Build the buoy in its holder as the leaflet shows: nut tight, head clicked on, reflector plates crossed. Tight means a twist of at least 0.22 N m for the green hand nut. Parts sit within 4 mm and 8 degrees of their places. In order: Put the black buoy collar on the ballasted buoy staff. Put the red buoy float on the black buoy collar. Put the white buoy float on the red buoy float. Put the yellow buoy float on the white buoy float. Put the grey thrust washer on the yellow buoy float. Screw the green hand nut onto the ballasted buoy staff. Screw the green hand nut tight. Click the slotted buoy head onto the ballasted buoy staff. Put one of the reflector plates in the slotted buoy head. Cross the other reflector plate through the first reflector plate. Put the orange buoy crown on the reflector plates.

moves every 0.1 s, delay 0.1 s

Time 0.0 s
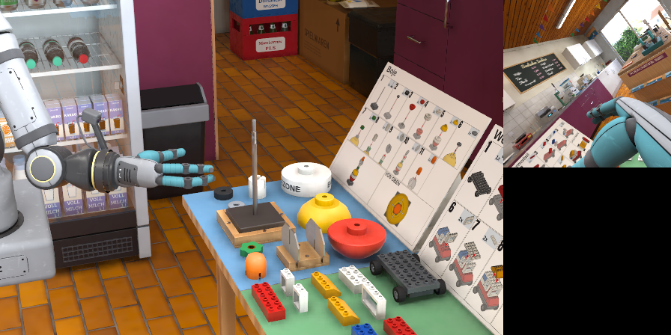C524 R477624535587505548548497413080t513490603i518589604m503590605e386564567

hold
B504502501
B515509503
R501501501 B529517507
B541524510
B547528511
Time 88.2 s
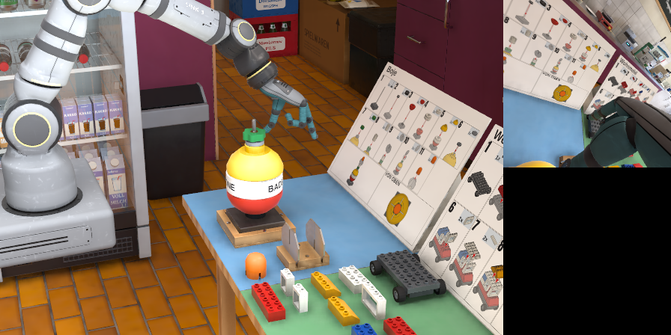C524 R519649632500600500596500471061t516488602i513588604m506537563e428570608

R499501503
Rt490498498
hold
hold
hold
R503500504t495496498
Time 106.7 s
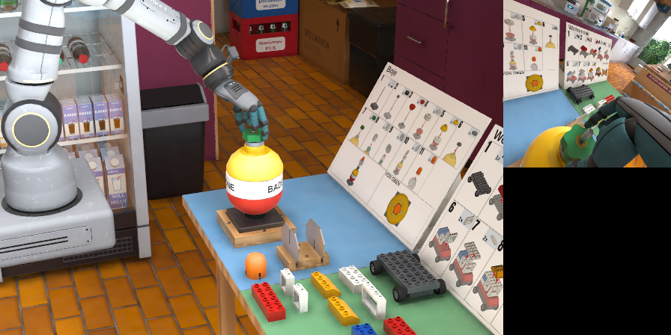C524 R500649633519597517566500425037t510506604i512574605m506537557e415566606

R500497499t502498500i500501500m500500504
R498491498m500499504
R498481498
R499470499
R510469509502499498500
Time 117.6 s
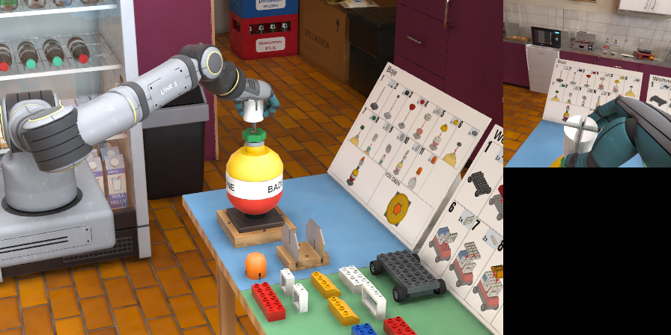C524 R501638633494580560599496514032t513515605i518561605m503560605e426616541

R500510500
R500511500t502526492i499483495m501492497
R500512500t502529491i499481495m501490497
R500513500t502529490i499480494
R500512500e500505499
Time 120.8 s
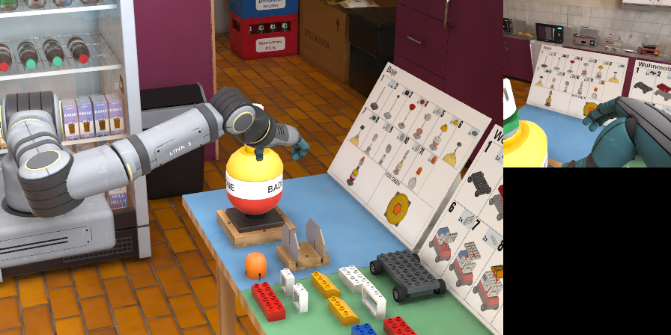C524 R513654602487579560597498523054t512506604i518573606m504573605e423637539

R519556463500494501500e511520508
R516553468500495501500e512515508
R512544476499496501500e511505506
R509534483499497501500e509499504
R506521490
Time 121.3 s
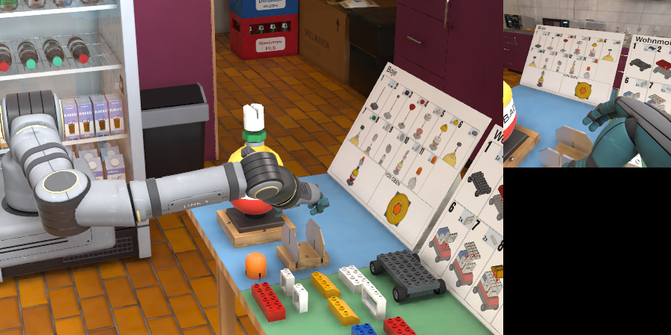C524 R520674588481578559595500531054t512506604i518573606m504573605e427643542

hold
hold
hold
hold
R499507505t501504500i500498500m500497500
R498514510500500499500t501509500i500493500m500492500
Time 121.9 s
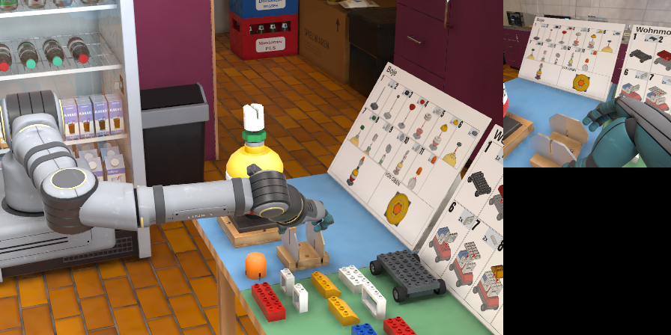C524 R521678587480578559595500532054t512506604i518573606m504573605e428643542

R497518514t500513500i500489500m500488500
R496519514499500499500t500512500i500489500m500488500e498499499
R496517512t500510500i500488500m500488500e499498499
R496515511t500509500i500494500m500495500e499498499
R497513509t500503500i500493500m499495500
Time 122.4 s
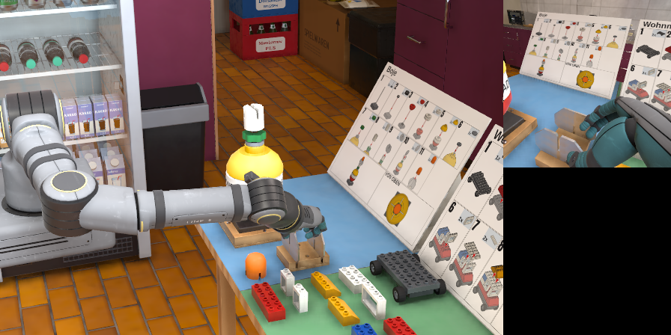C524 R520685591481579558595500532024t513521605i518558606m504557605e428643542

R497512508t500504500
R498508506t500505498i499494498m500497499
Rt500501500i500499500m500498500
Rt500501500
Rt500499501
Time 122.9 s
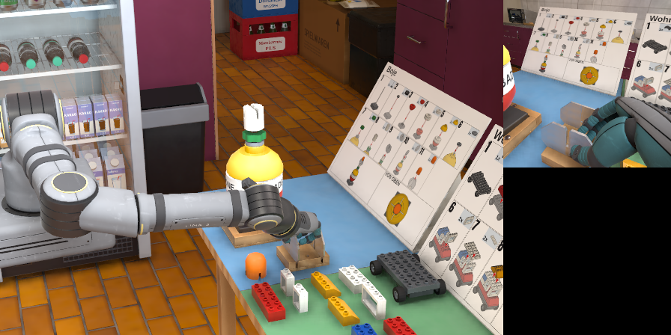C524 R519688594481579558595500532014t513526604i518553605m503553605e427644542

R500501500
hold
Rt500505500i500493500m500495500
Rt500506500
Rt500506500i500493499m500495500
Rt500505500i500492499m500495500
Rt500505500m500495500
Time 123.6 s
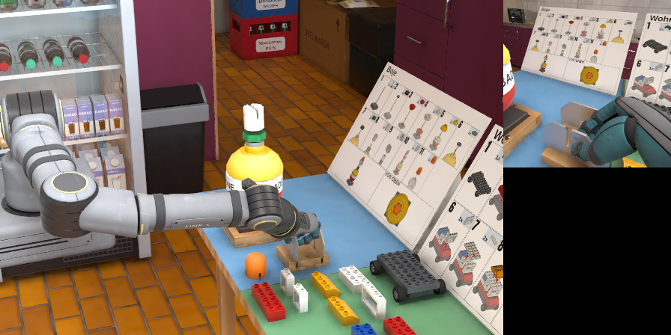C524 R519688594481579558595500532003t513531605i518546606m503548605e427644542

Rt500503500i500497500m500495500
Rt500505498i499498498m500500499
Rt501509496i499495497m500499498
Rt501511495i499494497
hold
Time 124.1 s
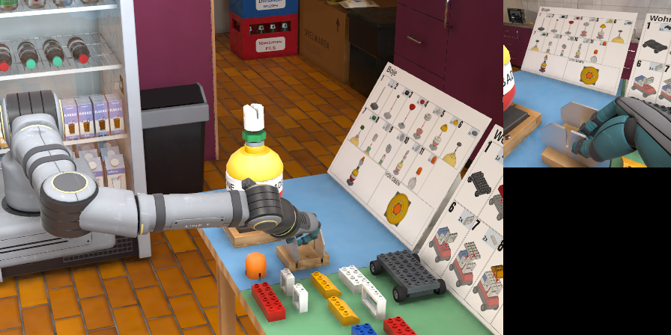C524 R519688594481579558595500532000t513533604i518544605m503546605e427644542

Rt501510497i499493498m501497499
Rt501509497
hold
hold
R500490500
R500479501
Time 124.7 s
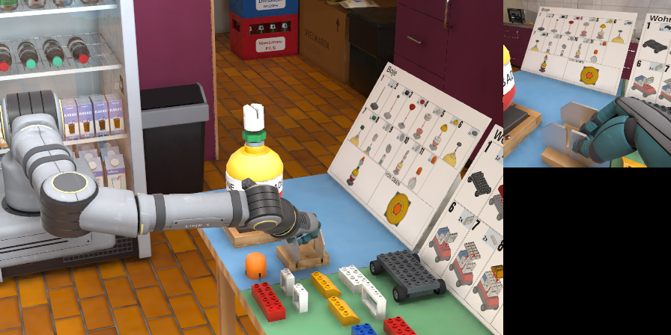C524 R519688594481579558595500532000t513533604i518544606m504545605e427644542

R501469501
R501463503
R503455505
R504447509e507477500
R506441512501499501500
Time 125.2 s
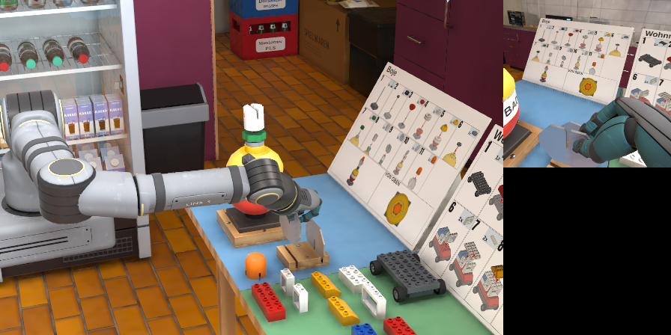C524 R520672595481579558595500532000t513533604i518544606m504545605e428636541

R506436514
R507434515
R507433515500499501500
R507433515e515468511
R506433516500498500500e515470513
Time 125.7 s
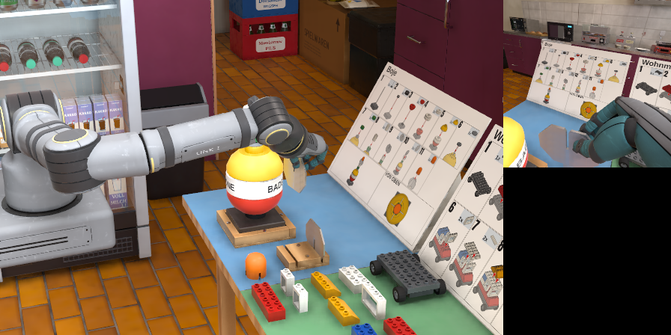C524 R522647600479579558594501533000t513533604i518544606m504545605e433623544

R501434519e512471513
R494437524e506470511
R482444530501499501500e499471507
R472451535e492473503
R463461539500499501500e485476499
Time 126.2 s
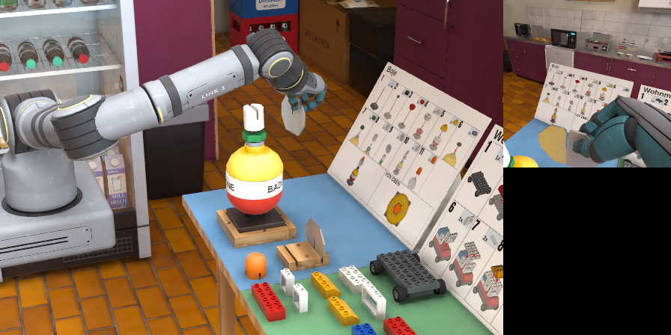C524 R519622610478579558594501534000t513533604i518544606m504545605e435611548

R458470541500499501500
R460485541
R466500539
R476512532
R485516524501499500500
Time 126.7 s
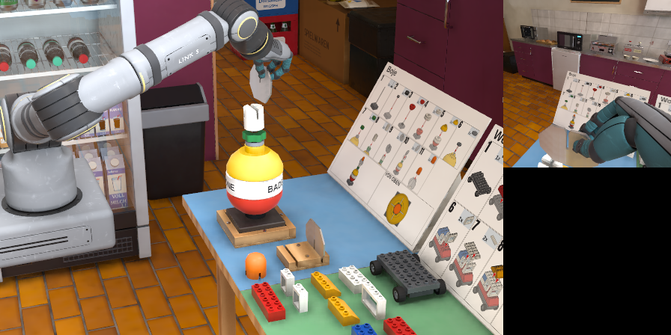C524 R504616626477579557594502535000t513533604i518544606m504545605e429605547

R492513514
hold
hold
hold
R500501500
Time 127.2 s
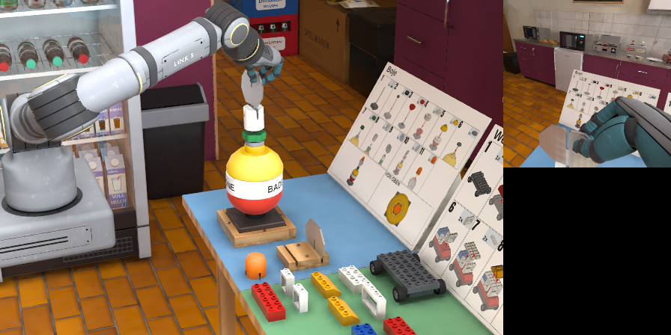C524 R502620629477578558593501536000t513533604i518544606m504545605e428605546

hold
R500502500501501499500
R500504499504504497500
R500506499506506496500
R499508499506506496500
R499508500
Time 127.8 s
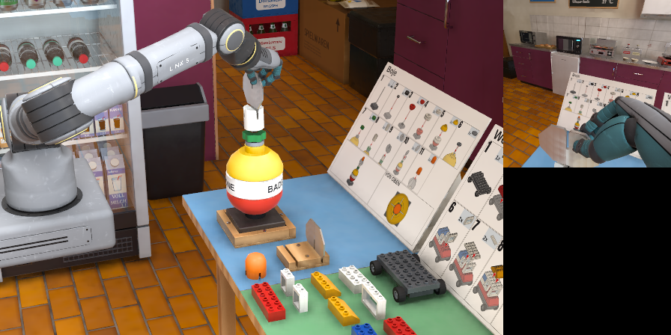C524 R502621629482576563595497531000t513533604i518544606m504545605e425606544

R500508500
R501508500e500506498
R500508500
R500508500
R500508500
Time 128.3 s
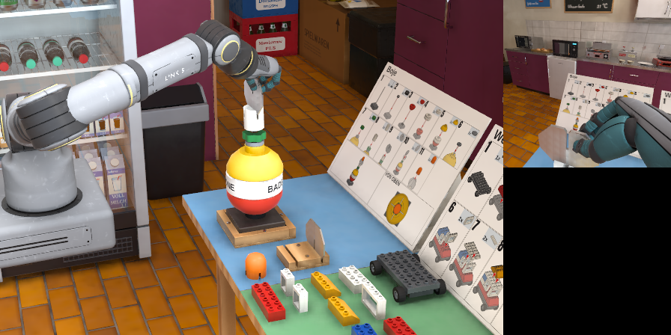C524 R502624629484575564595495530000t513533604i518544606m504545605e424608543

R501508500
R501508500
R500506500
R500504500
hold
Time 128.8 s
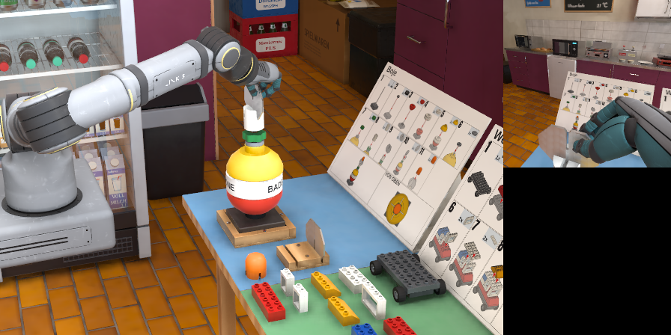C524 R502626629484575564595495529000t513533604i518544606m504545605e424609543

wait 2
Rt501507498i500494498m500499500
Rt500502499i500498499
Rt500499500i500501500m500501500
R500501500t500499500
R501496496t500498500i500502500m500502500
R503491491t500498500i500503500m500503500
R507487481t500494500i500507500m500506500
R512489473499500500500t500492500i500510500m500508500
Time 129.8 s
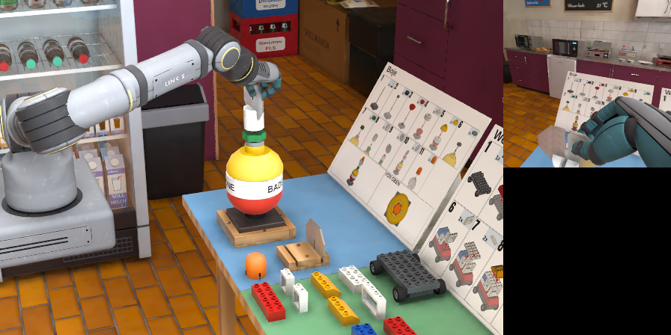C524 R503625628484575564595495530004t513530604i518547606m504548605e424609542

R518508469497500500500m500507500
R524530468495500500500e507518497
R528549469494500500500
R530557469494500500500
R530560469494500500500
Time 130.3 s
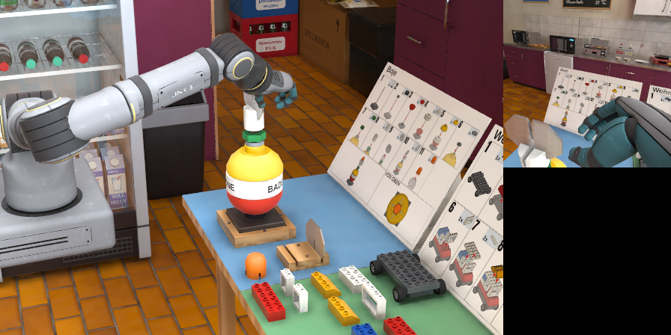C524 R511632615484578560595496530020t513523604i518556606m504556605e427616542

R530561470494499499500
R529561470494499499500e516528504
R529561470493499499500e517527506
R529560470493500500500e516528507
R528559471493500500500
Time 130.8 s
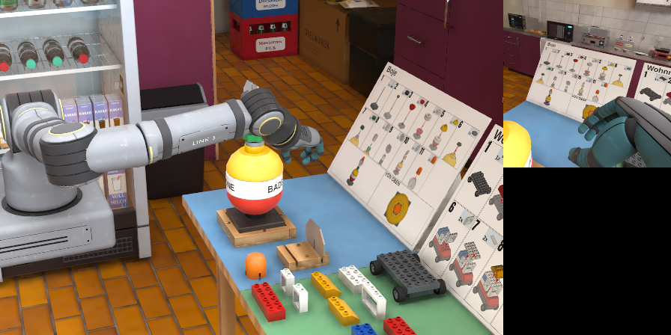C524 R523656603484583554595498532020t513523604i518556606m504556605e433626543

R525553474494500500500
R522546478495500499500
R517535483
R512525488497500499500
R507514493
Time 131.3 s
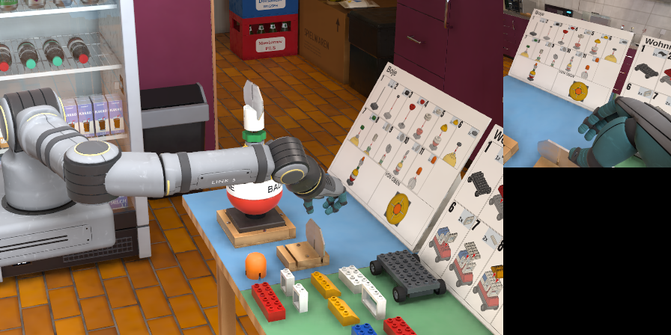C524 R532675594484586549595500532020t513523604i518556606m504556605e438634547

R503507496
hold
hold
hold
hold
R499507505t500502500i500497500
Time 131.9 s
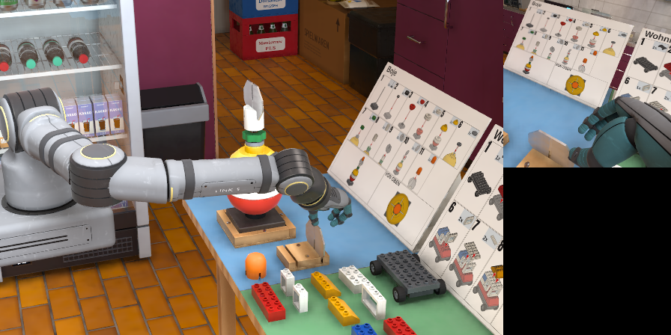C524 R533678592484587547595500532020t513523604i518556606m504556605e439634548

R498514509t500506499i500495499m500498500
R498519511t500501500i500498500m500499500
R497519511t500505499i500496499m500498500
R498517510500501500500t500499500i500501500
R497516509t500502500i500498500
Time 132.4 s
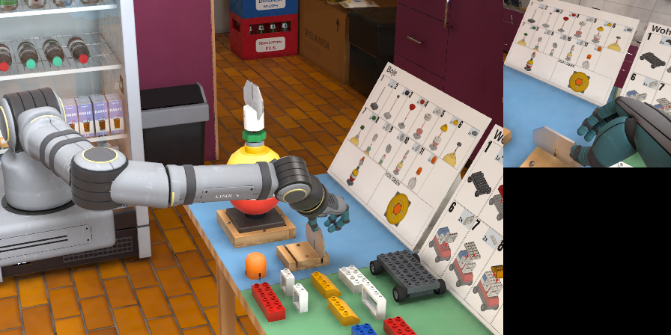C524 R532684596484587547595500532013t513527604i518552605m504554605e439636548

R498514508t500498501i500501500e498509500
R498512507e500510501
R499509504e501507501
hold
hold
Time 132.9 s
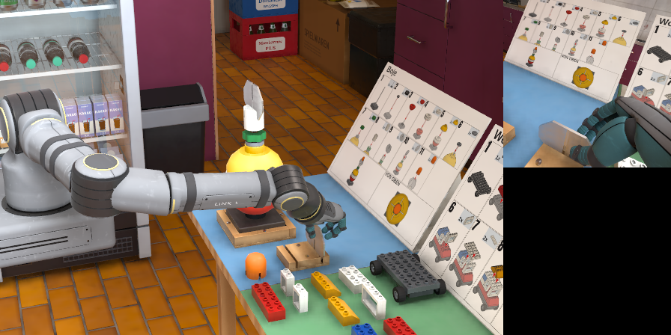C524 R531688598484587547595500531015t513525605i518553605m504554605e439639548

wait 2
Rt500506500i500496500m500495500
hold
Rt500506500i500496500m499495500
Rt500506500i500495500m499495500
Rt500506500m500495500
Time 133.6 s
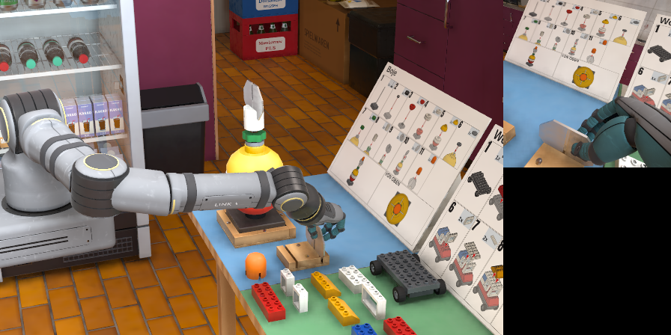C524 R531688598484587547595500531005t513531605i518549605m503549605e439639548

Rt500505500i500495500m500495500
Rt500502499m500499499
Rt500506498i499497499m500498499
Rt501511496i499495498m500497498
Rt501512495i499495497
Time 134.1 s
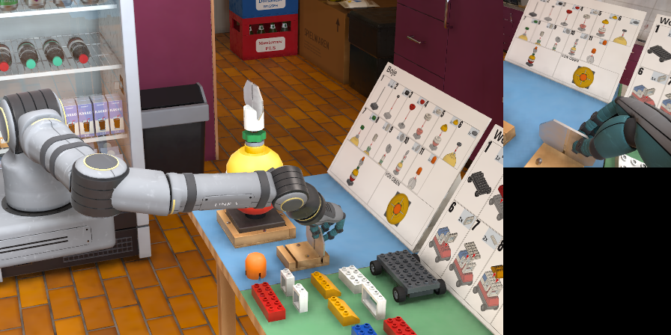C524 R531688598484587547595500531000t513533605i518545606m503546605e439639548

Ri500494497m501496498
Rt501511496
R500499501
R500489501
R500478501
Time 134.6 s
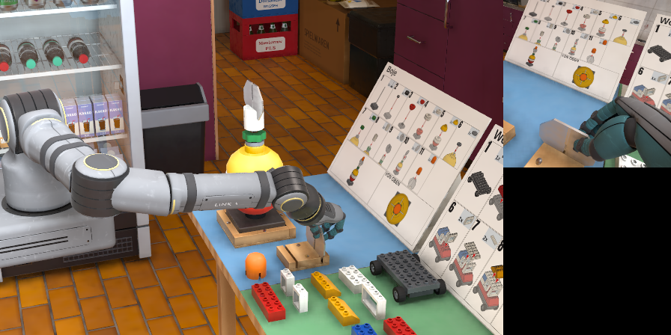C524 R531688598484587547595500531000t513534605i518546605m504546605e439638548

R499468502500501500500
R498461505500504500500
R496453513500512500500e490463492
R494446521500520500500e487449493
R491441528500526500500
